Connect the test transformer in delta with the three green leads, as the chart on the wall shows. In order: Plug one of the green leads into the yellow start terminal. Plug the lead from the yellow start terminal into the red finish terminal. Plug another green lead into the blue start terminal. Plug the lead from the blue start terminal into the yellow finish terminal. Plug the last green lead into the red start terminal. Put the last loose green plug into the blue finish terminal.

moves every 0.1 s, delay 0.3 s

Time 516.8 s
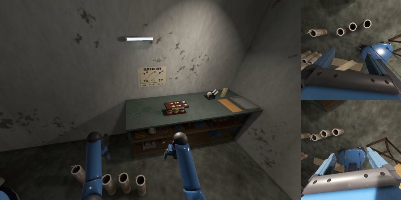C534 R538687346494600507600506493094e550655267 L414697354499600504589503454094e437655277

hold
B501500501
B504499503
L500500500 B508497507
B513495511
B517494514
B520494517
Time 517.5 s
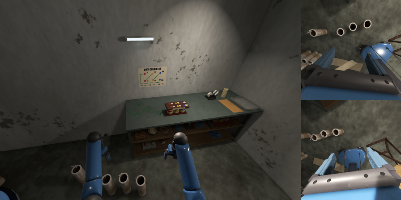C534 R538687347494600507600506493094e550655268 L414697355499600505589503454094e438656278

B523493520
B526491522
B529491524
B531490526
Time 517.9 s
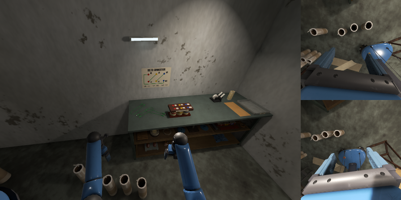C534 R537688346494600507600506493094e550655268 L413697354499600505589503454094e437655277

B533490528
B534489529
B535489530
B535489530
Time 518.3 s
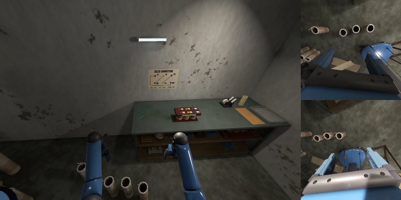C534 R538687347494600507600506493094e550655268 L414697354499600505589503454094e437655277

B535489531
B535489530
B534489529
B532490527
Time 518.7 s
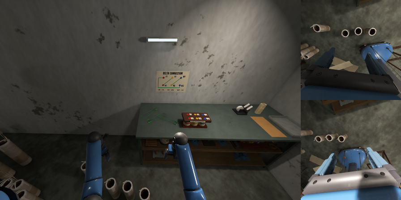C534 R538688346494600506600506493094e550655267 L414697354499600504589503454094e437655277

B530491526
B528491524
B525492522
B522493519
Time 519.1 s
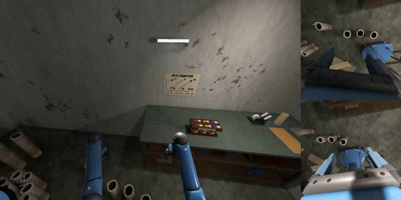C534 R537688346494600506600506493094e550655267 L413697354499600504589503454094e437655277

B519494516
B515495513
B511496509
B507497506
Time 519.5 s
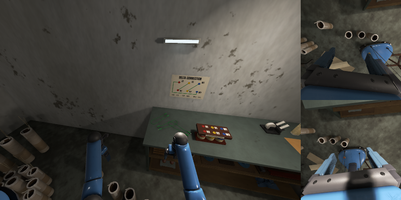C534 R538688346494600506600506493094e550655267 L414697354499600504589503454094e437655277

hold
hold
hold
hold
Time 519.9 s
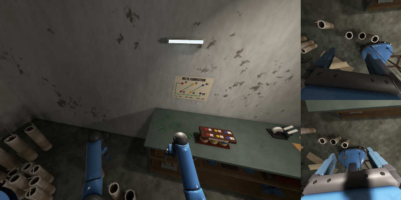C534 R537688346494600506600506493094e550655267 L414697354499600504589503454094e437655277

hold
hold
hold
hold
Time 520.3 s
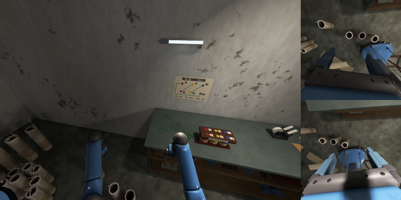C534 R538688347494600507600506493094e550655268 L414697354499600505589503454094e438655277

B500499500
B501498500
B502496500
B503495500
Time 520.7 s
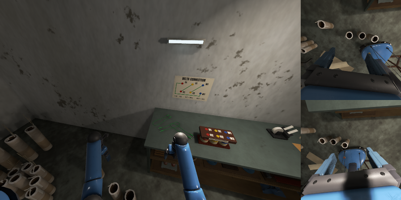C534 R538688346494600506600506493094e550655267 L414697354499600504589503454094e437655277

B503494500
B503494500
B503493500
B504493500
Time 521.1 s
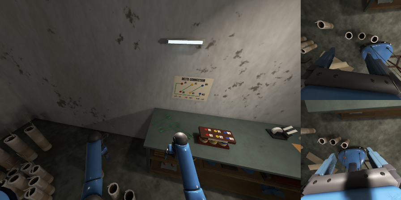C534 R538688346494600507600506493094e550655267 L414697354499600504589503454094e437655277

B505492500
B505492500
B504491500
B504491500
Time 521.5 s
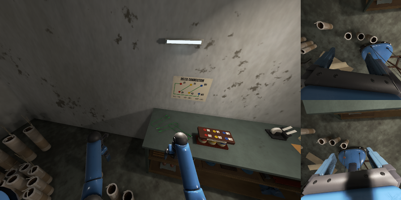C534 R538687347494600507600506493094e550655268 L414697355499600505589503454094e438655278

B505491500
B505491500
B505491500
B505491500
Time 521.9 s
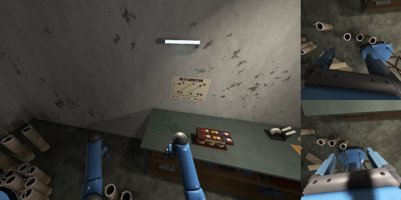C534 R538688346494600507600506493094e550655267 L414697354499600504589503454094e437655277

B504492500
B504493500
B503494500
B503494500
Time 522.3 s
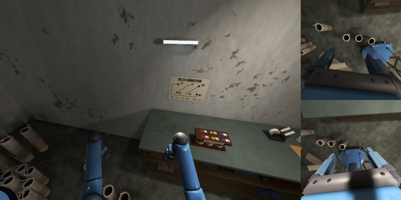C534 R538688346494600506600506493094e550655267 L414697354499600504589503454094e437655277

B503495500
B503495500
hold
B501498500
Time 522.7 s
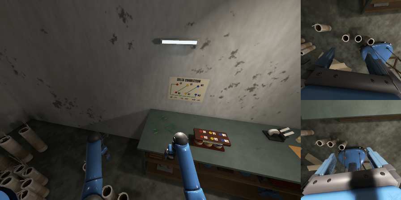C534 R538688347494600507600506493094e550655268 L414697354499600505589503454094e437655277

hold
hold
hold
hold
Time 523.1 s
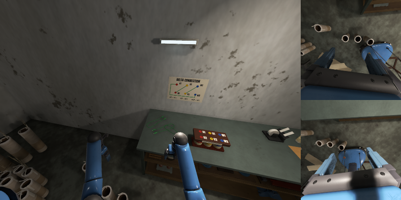C534 R538688346494600506600506493094e550655267 L414697354499600504589503454094e437655277

hold
hold
hold
hold
hold
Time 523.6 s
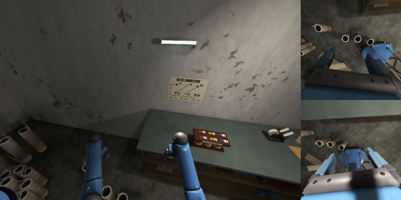C534 R538688346494600507600506493094e550655268 L414697354499600504589503454094e437655277

hold
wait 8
B502496500
B507486500
B515472500
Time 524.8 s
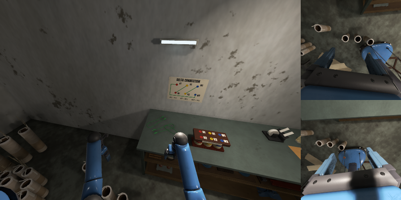C534 R538688346494600507600506493094e550655268 L414697354499600504589503454094e437655277

B521460499
B525454498
B524455499
B519463500
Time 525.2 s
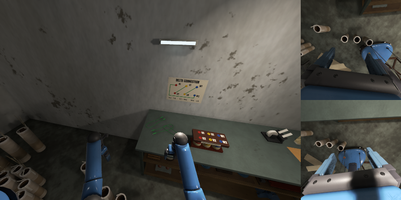C534 R539687347495600507600505493094e556655270 L415697355500600505589502454094e444656280

B512476500
hold
B499501499
B498502496
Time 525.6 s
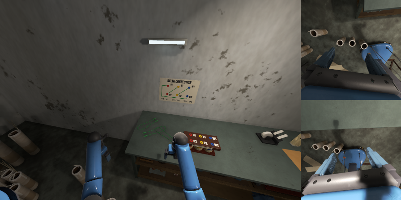C535 R536688346493600506600507493094e547655266 L412696353498600504589504454094e434655276

B499498492
B501495489
B502493486
B503493485
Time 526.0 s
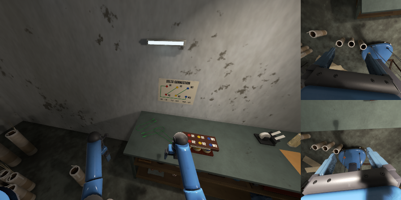C534 R539687347495600507600505493094e553655269 L415697355500600505589503454094e441656278

B502494485
B501495485
B500495485
B501496487
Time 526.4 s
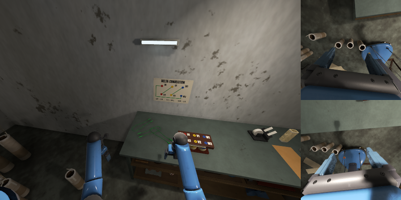C535 R537688346494600506600506493094e549655267 L413697354498600504589504454094e436655277

B501496489
B501497491
B501498494
hold
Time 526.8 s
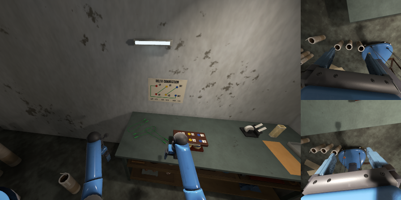C534 R538687347495600507600506493094e551655268 L414697355499600505589503454094e439656278

hold
hold
hold
hold
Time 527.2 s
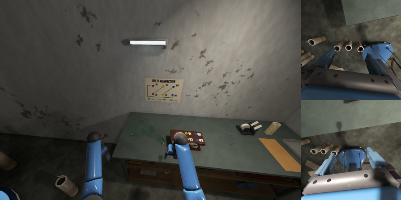C534 R537688346494600506600506493094e550655267 L414697354499600504589503454094e437655277

hold
hold
hold
hold
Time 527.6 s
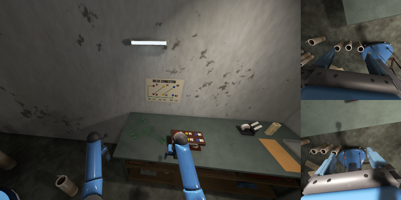C534 R538688346494600507600506493094e550655268 L414697354499600504589503454094e437655277

hold
hold
hold
hold
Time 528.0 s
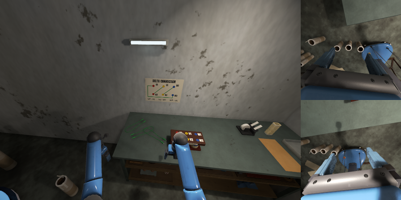C534 R538688346494600507600506493094e550655268 L414697354499600504589503454094e438655277

hold
hold
hold
hold
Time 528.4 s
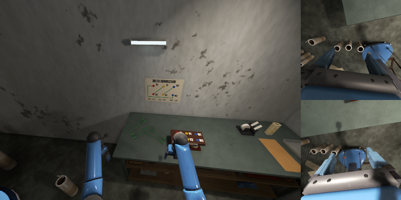C534 R538688346494600507600506493094e550655267 L414697354499600504589503454094e437655277

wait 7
B500499499
B503495489
B507487472
B510480459
B510479458
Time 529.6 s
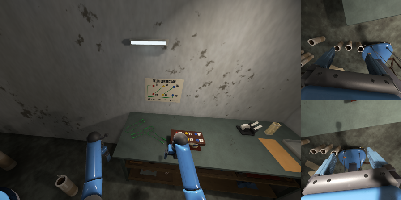C534 R538687347495600507600506493094e551655268 L414697355499600505589503454094e438655278

B507484469
B503493486
B502500498
B505502500
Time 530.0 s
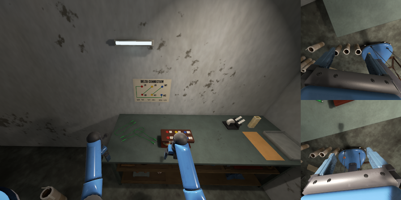C534 R537688346494600506600506493094e550655267 L413697354499600504589503454094e438655277

B510501497
B515499495
B519498493
B523496491
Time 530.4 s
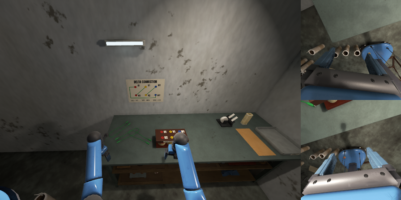C534 R539687347495600507600505493094e553655270 L415697355499600505589503454094e440656279

B525496490
B527496490
B530497490
B532497489
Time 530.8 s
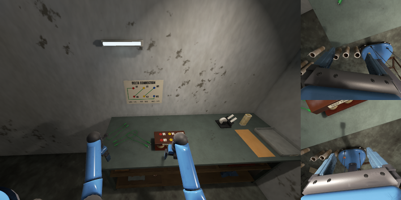C534 R537688346494600506600506493094e549655268 L413697354498600504589503454094e437655278

B533497487
B534496487
B536496487
B536496487
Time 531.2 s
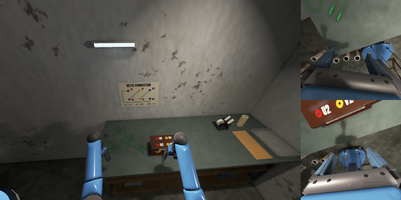C534 R538687347495600507600506493094e551655268 L414697355499600505589503454094e438656278

B535496486
B533496487
B532497488
B531497489
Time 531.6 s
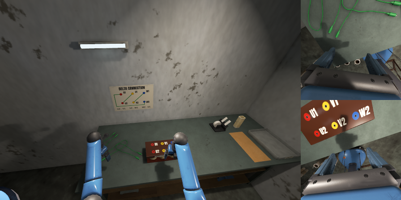C534 R537688346494600506600506493094e550655269 L413697354499600504589503454094e438655279

B529497489
B526497490
B524497491
B520497493
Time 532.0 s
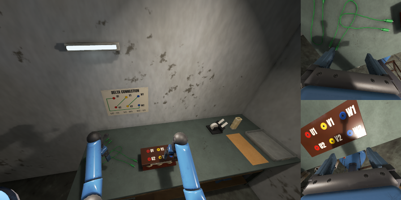C534 R538688346494600506600506493094e551655269 L414697354499600504589503454094e438655279

B516498494
B512499495
B509500497
hold
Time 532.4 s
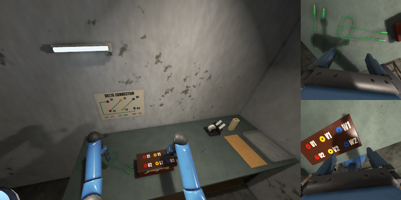C535 R537688346494600506600506493094e550655267 L414697354499600504589503454094e438655277

hold
hold
hold
hold
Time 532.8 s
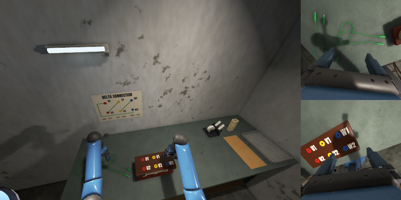C534 R538688346494600506600506493094e550655267 L414697354499600504589503454094e437655276

hold
hold
hold
hold
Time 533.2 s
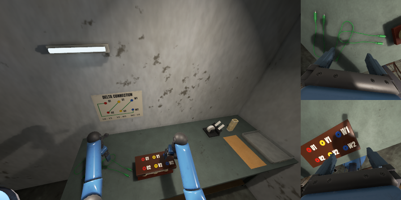C534 R538687347494600507600506493094e550655268 L414697355499600505589503454094e437655278

hold
R503499501500504502500 L499500499500505501500
R509499505500509506500 L498500499499511501495
R523497514499517511500 L496502498498520502500
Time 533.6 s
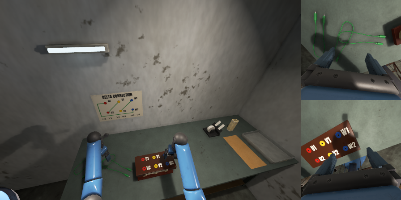C534 R538688346494600507600506493094e550655267 L414697354499600504589503454094e437655277

R537494521497524515500 L492503497497530503492
R545491524496526517500 L489505496496534503500
R548488526494526517500 L488505496495535503500
R549485526492525516500 L487505495495536503500
